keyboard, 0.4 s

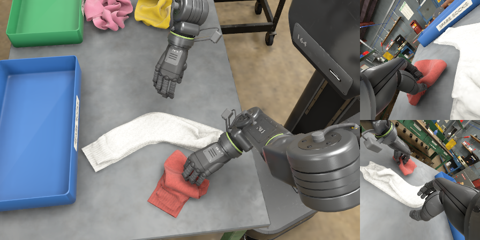R 8 705 536, 0 100 0, -43 0 -90, 40, tips 13 13 104, 17 66 105, 4 66 106, -10 66 102, -23 68 92. L 54 785 331, -28 95 -14, 85 31 43, 8, tips 13 -29 105, 18 -50 107, 3 -51 105, -10 -45 103, -23 -44 92. Base. Camera 1626, 3 85 53, 100 -3 0

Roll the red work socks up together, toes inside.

L> a2 r8 i2 l4 x8 thumb 0 -1 -1 index 0 1 -1 little 0 1 0
